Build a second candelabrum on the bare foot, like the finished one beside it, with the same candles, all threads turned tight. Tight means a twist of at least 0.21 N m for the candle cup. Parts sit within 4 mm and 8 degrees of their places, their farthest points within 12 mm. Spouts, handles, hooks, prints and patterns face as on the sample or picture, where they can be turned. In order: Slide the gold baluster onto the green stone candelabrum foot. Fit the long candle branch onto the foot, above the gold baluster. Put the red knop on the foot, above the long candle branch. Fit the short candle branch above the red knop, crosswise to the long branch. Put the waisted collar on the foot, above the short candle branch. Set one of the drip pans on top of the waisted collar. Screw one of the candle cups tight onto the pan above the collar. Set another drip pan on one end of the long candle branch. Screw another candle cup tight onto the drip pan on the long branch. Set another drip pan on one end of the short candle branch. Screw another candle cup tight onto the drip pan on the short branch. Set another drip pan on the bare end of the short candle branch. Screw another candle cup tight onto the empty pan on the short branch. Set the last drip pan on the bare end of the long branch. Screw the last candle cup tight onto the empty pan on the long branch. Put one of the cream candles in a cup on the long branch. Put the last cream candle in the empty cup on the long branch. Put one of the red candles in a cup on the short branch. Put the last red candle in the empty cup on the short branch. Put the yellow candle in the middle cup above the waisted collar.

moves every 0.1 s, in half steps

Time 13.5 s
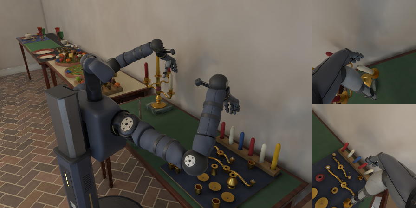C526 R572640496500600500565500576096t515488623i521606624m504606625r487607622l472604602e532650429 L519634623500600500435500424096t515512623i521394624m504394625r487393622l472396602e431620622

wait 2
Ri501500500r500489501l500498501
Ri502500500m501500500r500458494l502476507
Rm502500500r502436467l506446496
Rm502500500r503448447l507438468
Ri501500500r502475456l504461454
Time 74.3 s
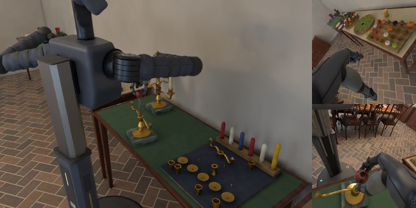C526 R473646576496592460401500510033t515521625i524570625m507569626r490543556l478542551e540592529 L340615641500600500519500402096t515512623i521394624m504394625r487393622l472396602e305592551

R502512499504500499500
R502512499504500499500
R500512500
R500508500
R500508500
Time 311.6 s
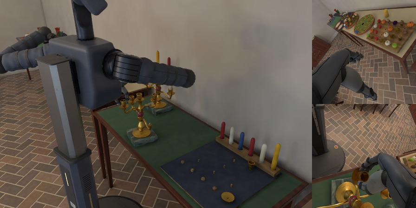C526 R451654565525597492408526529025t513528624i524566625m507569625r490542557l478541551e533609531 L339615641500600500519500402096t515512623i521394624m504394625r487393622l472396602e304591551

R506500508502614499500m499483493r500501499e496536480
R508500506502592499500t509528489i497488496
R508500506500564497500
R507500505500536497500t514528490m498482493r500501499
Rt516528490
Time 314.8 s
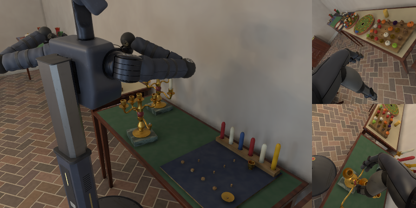C526 R455617565509597476454525585044t515517624i524577626m506576626r490541564l479540559e534596537 L340615641500600500519500402096t515512623i521394624m504394625r487393622l472396602e304591551

R553388489495514510500e543408461
R571396484495518512500r500499501
R587414479495522515500
R604434474494526518500
R616458467494526518500
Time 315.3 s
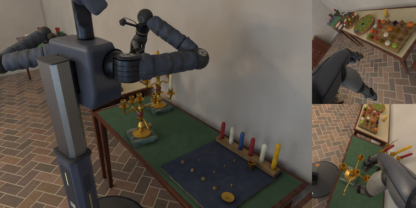C526 R475591560493596472467524591044t515517624i524577625m506576626r490540566l479540559e547582519 L340615641500600500519500402096t515512623i521394624m504394625r487393622l472396602e304591551

R622480462496524517500
R621496454496520514500
R618506450498516510500
R614510445498510507500
R610514441498502501500
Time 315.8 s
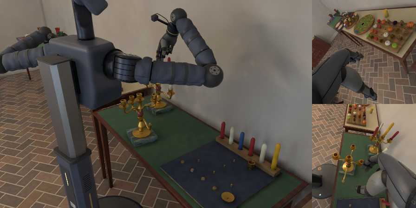C526 R507590548476593473480523595044t515517624i524577625m506576626r490540566l479540559e553589484 L340615641500600500519500402096t515512623i521394624m504394625r487393622l472396602e304591551

R606518436497498497500
R602522434496494493500
R600526433495492488500
R599528434495492485500
R599534437494494484500
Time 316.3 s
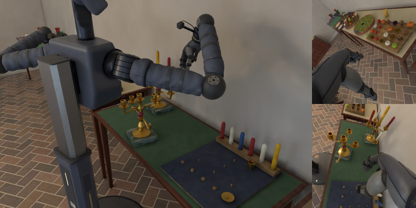C526 R535596531483594469477527594044t515517624i524577625m506576626r490540566l479540559e548589459 L340615641500600500519500402096t515512623i521394624m504394625r487393622l472396602e304591551

R601538443491498484500
R605544450489504483500
R607548459486512483500
R608552466484520485500
R609556470484526487500
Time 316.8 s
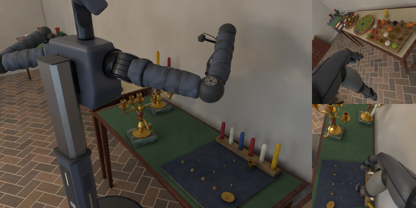C526 R564608518493591460489539591044t515517624i524577625m506576626r490540566l479540559e545587450 L340615641500600500519500402096t515512623i521394624m504394625r487393622l472396602e304591551

R609562473482532489500
R607566475479536491500
R603568470481540493500
R599572465483544496500
R594576457485548497500
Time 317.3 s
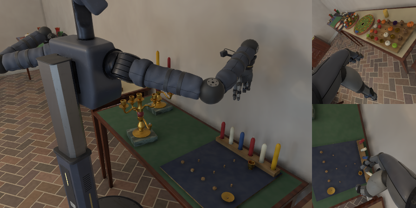C526 R592625508482584449522554581044t515517624i524577625m506576626r490540566l479540559e547592457 L340615641500600500519500402096t515512623i521394624m504394625r487393622l472396602e304591551

R587580447486548499500
R572584439488548502500
R555590432491544502500
R534596429493540501500
R514602427494534500500
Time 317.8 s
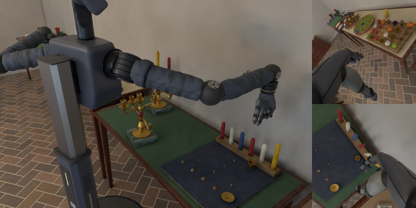C526 R609648491459578453551563559044t515517624i524577625m506576626r490540566l479540559e548597463 L340615641500600500519500402096t515512623i521394624m504394625r487393622l472396602e304591551

R496604430497528500500
R479602432500524500500
R468598435500518500500
R461594442500514500500
R455592447500510500500
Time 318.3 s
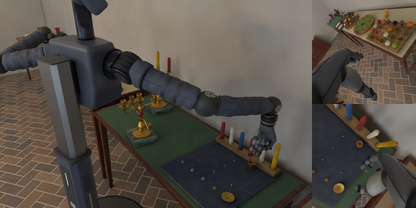C526 R603675473449577461561564547044t515517624i524577625m506576626r490540566l479540559e542604452 L340615641500600500519500402096t515512623i521394624m504394625r487393622l472396602e304591551

R449592449500508500500
R446590449500506500500e473502460
R442588450500504500500e479502466
R445578457
R454562468500502500500
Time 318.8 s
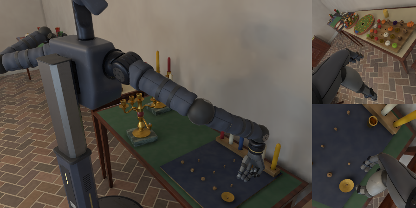C526 R588699459447577464563564544044t515517624i524577625m506576626r490540566l479540559e536606443 L340615641500600500519500402096t515512623i521394624m504394625r487393622l472396602e304591551

R468546478
R476532484
R484520490
R493508495
hold
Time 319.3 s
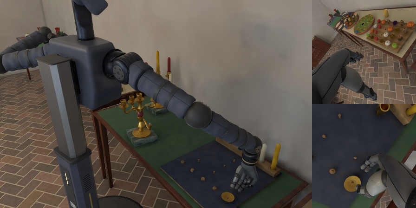C526 R583707455447577464563564544044t515517624i524577625m506576626r490540566l479540559e534607441 L340615641500600500519500402096t515512623i521394624m504394625r487393622l472396602e304591551

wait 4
R501498502
hold
R498500501
hold
R499502498t500504500i500496500m500495500
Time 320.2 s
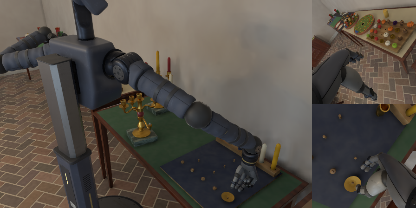C526 R583707456447577464563564543044t515517624i524577625m506576626r490540566l479540559e534607441 L340615641500600500519500402096t515512623i521394624m504394625r487393622l472396602e304591551

R496506495t500505500i500495500
R490512495i500495500m500494500
R485516492t500504500i500495500m500494500
R484520490t500504500i500495500m500494500
R487518490i500495500m500494500
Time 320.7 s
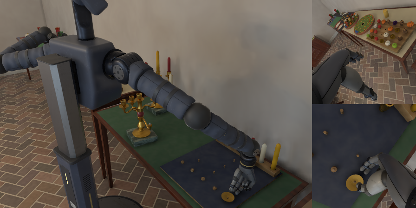C526 R580710454447577464563564543030t515523624i524569626m506568626r490540566l479540559e533608440 L340615641500600500519500402096t515512623i521394624m504394625r487393622l472396602e304591551

R489516493t500504500i500495500m500494500
R490510495t500504500i500495500m500494500
R495508497t500504500i500494500m500494500
Rt500504500i500494500m500494500
Rt500504500i500494500m500494500
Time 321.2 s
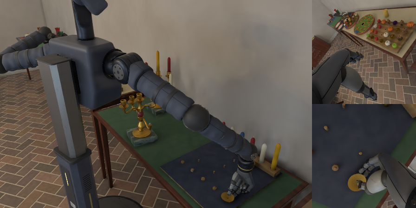C526 R578713453447577464563564543016t515529624i524561626m506559626r490540566l479540559e532609440 L340615641500600500519500402096t515512623i521394624m504394625r487393622l472396602e304591551

Rt500504500i500494500m500494500
Rt500505500i500494500m500494499
Rt500505500i500494500m500495499
Rt500505500i500495499
Rt500505500
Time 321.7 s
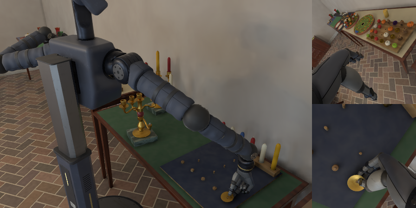C526 R578713453447577464563564544001t515535624i524552626m506551625r490540566l479540559e532609440 L340615641500600500519500402096t515512623i521394624m504394625r487393622l472396602e304591551

Rt500505500i500498500
Rt500502499i500499500
Rt501506497i499496498m500496498r500501498l500500499
Rt501510496i498494497m499494497r500500497l500500497
Rl501500497
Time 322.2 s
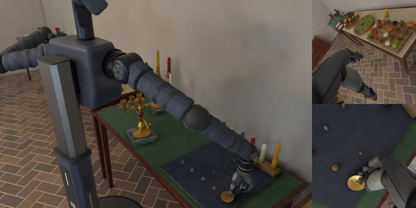C526 R578713453447577464563564544000t515537624i524550625m506550625r490540565l478540558e532609440 L340615641500600500519500402096t515512623i521394624m504394625r487393622l472396602e304591551

R499498498t501510497r500500497
R497490500r500500497l501501498
R500480503l500500498
R501470517498502501500r500500497l500500498
R503466534497504505500l500500498
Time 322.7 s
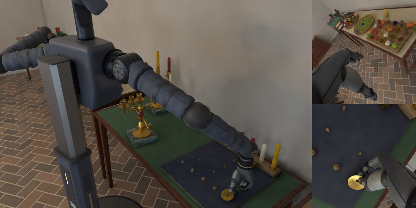C526 R578709454446576464563565543000t515538624i523550625m506550625r490540561l479540554e533606438 L340615641500600500519500402096t515512623i521394624m504394625r487393622l472396602e304591551

R502464561495506510500
R500464587495510512500r500501497l500501498
R496464603493512516500
R491462613494514518500
R485458615494516518500
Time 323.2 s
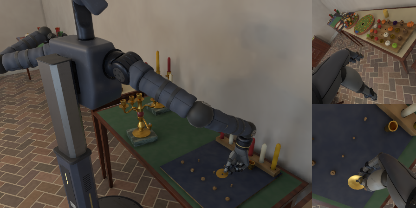C526 R576699477434567466558574533000t515538624i523550625m506550625r491541557l479541552e537610446 L340615641500600500519500402096t515512623i521394624m504394625r487393622l472396602e304591551

R474456611493518516500r499501499l500501499
R459454603495522515500
R446452594498524513500
R432448584499524511500r500502499e505488496
R424446575498524510500
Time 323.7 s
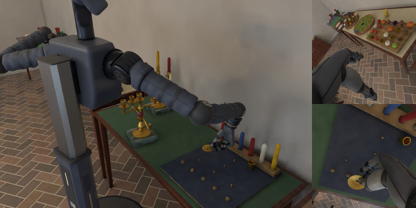C526 R563686505421557478554582519000t515538624i523550625m506550625r490542556l478542551e539611453 L340615641500600500519500402096t515512623i521394624m504394625r487393622l472396602e304591551

R419442572497524508500
R419442572498524507500
R416444568498524507500
R414446565499524508500
R407450561501526507500
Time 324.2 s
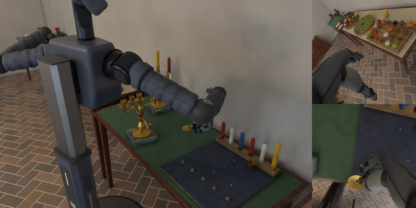C526 R540671524415552495552585506000t515538624i523550625m506550625r490543556l478542551e539609450 L340615641500600500519500402096t515512623i521394624m504394625r487393622l472396602e304591551

R400458556500528506500
R393470547498532507500
R388484538498536507500
R386498526500540506500
R391510517500540503500
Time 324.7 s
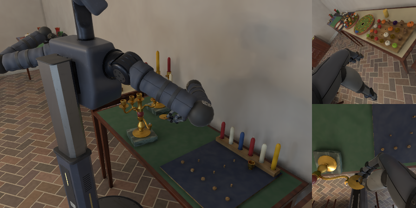C526 R511664536415548520547587489000t515538624i523550625m506550625r490543556l478542551e537610448 L340615641500600500519500402096t515512623i521394624m504394625r487393622l472396602e304591551

R408520510500534503500
R429526506501526504500
R456524501500518503500
R479520500
R494512500500502500500
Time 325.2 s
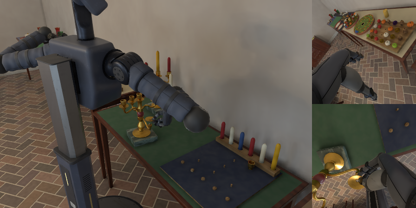C526 R494670538420547538542588480000t515538624i523550625m506550625r490543556l478542551e533614445 L340615641500600500519500402096t515512623i521394624m504394625r487393622l472396602e304591551

hold
hold
R500500500t500509497
hold
R499506498503500500500
R499512498504500499500
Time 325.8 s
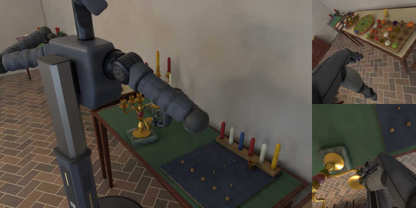C526 R494671538420546539542589481000t515538624i523550625m506550625r490543556l478542551e533615445 L340615641500600500519500402096t515512623i521394624m504394625r487393622l472396602e304591551

R499514498504500499500
R499512498504500499500
R499510498
R500508500
R500508500
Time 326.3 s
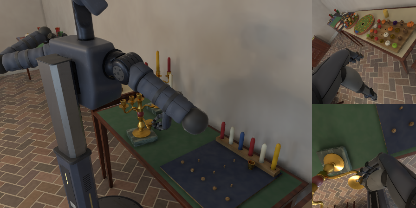C526 R494674537421546540543589483000t515538624i523550625m506550625r490543556l478542551e532615444 L340615641500600500519500402096t515512623i521394624m504394625r487393622l472396602e304591551

R500508500
R500508500
R500508500
R500506500
hold
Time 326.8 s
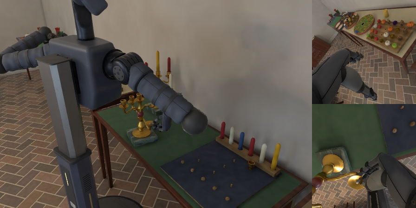C526 R494676537421546540543589483000t515538624i523550625m506550625r490543556l478542551e532616444 L340615641500600500519500402096t515512623i521394624m504394625r487393622l472396602e304591551

hold
hold
R502500499t500505499i499498500m500497499
Rt499500500i500499500m500499500
Rt500499500i500501500m500502500
Rt500498500i500503500m500503500
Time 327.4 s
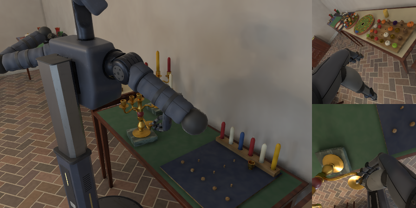C526 R494676537421546540543589483000t514536624i523551625m506550625r490543556l478542551e532616444 L340615641500600500519500402096t515512623i521394624m504394625r487393622l472396602e304591551

Rt500497500i500505500m500505500
Rt500493500i500510500m500510500r500499502l500499501
Rt501494500m500509500r500496503l501497503
Rt501498500r500499505l500499504
R502500499t501499500i500504500m501505500r500499504l500499503
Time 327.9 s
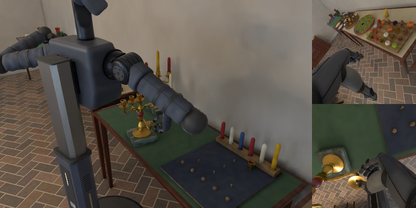C526 R494676537421546540543589483016t515530624i523561625m506561625r490540559l478540553e532616444 L340615641500600500519500402096t515512623i521394624m504394625r487393622l472396602e304591551

R509496495t500492500i500511500m501511500r500500507l500501504
R519492492t500483500i500519500m500519500r500499505l501499505
R536490487497502497500r500500504
R552492484492502494500
R572502486483502486500m500503500r500500501
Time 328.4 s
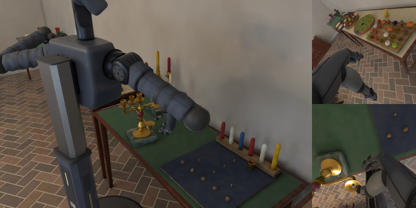C526 R501674535422549539545587480051t515514624i523580625m506580625r490540566l479539559e534611442 L340615641500600500519500402096t515512623i521394624m504394625r487393622l472396602e304591551

R592514490475502477500
R606522491468502469500
R611526492467504465500
R615526487470506462500
R614526479476506460500
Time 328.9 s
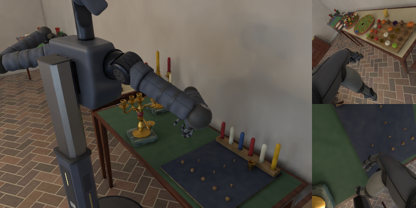C526 R530681532441577525565563459053t515513624i523581625m506581625r490540566l479539559e537614450 L340615642500600500519500402096t515512623i521394624m504394625r487393622l472396602e304591551

R612524468482508463500
R610520456483510467500
R608516445484512472500e506480495
R604514440486512478500e506478492
R604514437487512482500e505484493
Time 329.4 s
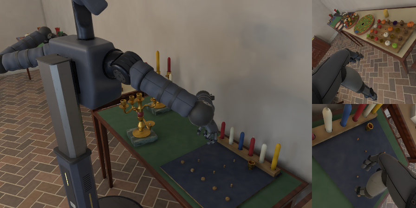C526 R561686520467593516575536444053t515513624i523581625m506581625r490540566l479539559e538611450 L340615641500600500519500402096t515512623i521394624m504394625r487393622l472396602e304591551

R604514437487512485500e504490499
R606514439488512486500
R605516442490512488500
R606520446492508488500
R609524455495504488500
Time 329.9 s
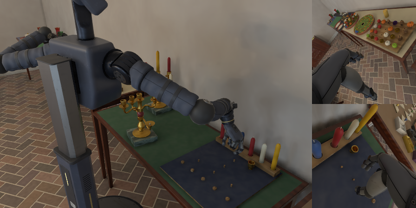C526 R591691504479597509572522434053t515513624i523581625m506581625r490540566l479539559e540611453 L340615641500600500519500402096t515512623i521394624m504394625r487393622l472396602e304591551

R604530464499500490500
R593534476502498490500
R572534489503498492500
R548532498503496495500
R527526501503496495500
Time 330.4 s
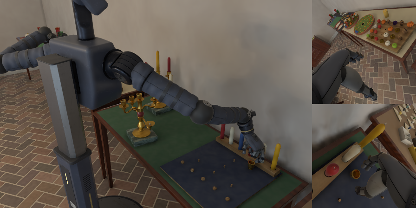C526 R613700498485598510574518435053t515513624i523581625m506581625r490540566l479539559e541617464 L340615641500600500519500402096t515512623i521394624m504394625r487393622l472396602e304591551

R511518501
R503510500
hold
hold
hold
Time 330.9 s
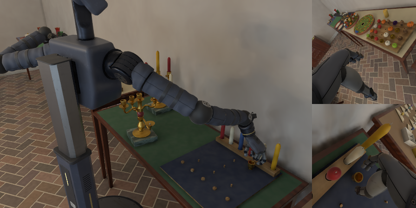C526 R615702498487598511575517436053t515513624i523581625m506581625r490540566l479539559e540619466 L340615641500600500519500402096t515512623i521394624m504394625r487393622l472396602e304591551

R500510500t500506500i500495500m500495500
R498520501
R500526503
R501528502t500504500i500495500m500495500
R500526500t500504500
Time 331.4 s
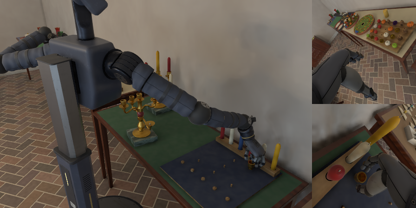C526 R615708498487598511575517436040t515520624i523574625m506574625r490540566l479539559e540621469 L340615641500600500519500402096t515512623i521394624m504394625r487393622l472396602e304591551

R498522501i500496500m500495500
R500516500t500504500i500496500m500495500
R500510500t500504500i500496500
Rt500504500i500496500m500496500
Rt500504500i500496500m500496500
